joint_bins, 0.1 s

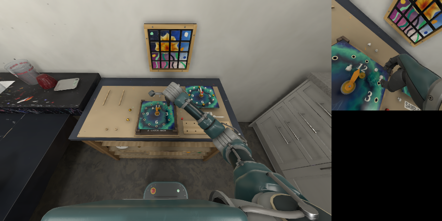R joints 41 19 -49 95 15 -84 48, 600 -20 896, 0 -1 -100, 100 0 0, 29, tips 16 25 124, 24 69 125, 7 68 125, -10 40 66, -21 39 60. Torso joints 743. Base. Head 0 54. Camera 128 -2 1455, 59 0 -81, 0 -100 0

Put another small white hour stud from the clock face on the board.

129 124 127 123 126 129 128 77 128 128 128 128 128 128 128 128 128 128 128 128 128 128 128 128 128 128 128 128 128
